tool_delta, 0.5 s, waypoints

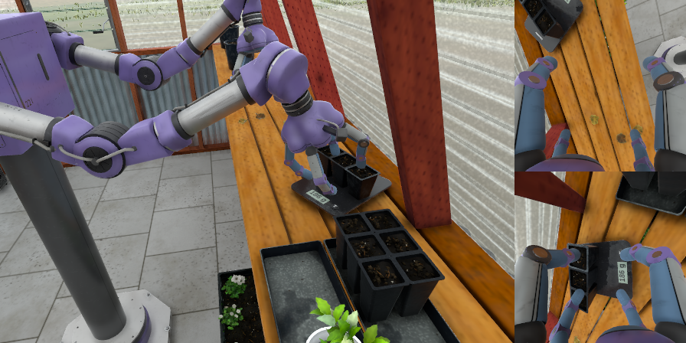R 158 394 639, 46 88 12, -86 40 32, 104, tips 0 -62 178, 62 0 179, 0 62 178, -62 0 179. L 13 308 998, 16 95 -25, -81 -2 -58, 195, tips 0 110 179, 110 0 179, 0 -110 179, -110 0 179. Camera 1484, -2 53 85, 100 4 0

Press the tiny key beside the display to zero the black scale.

R551526522507513496499t500500500i500500500m500500500r500500500 L500500500500500500500
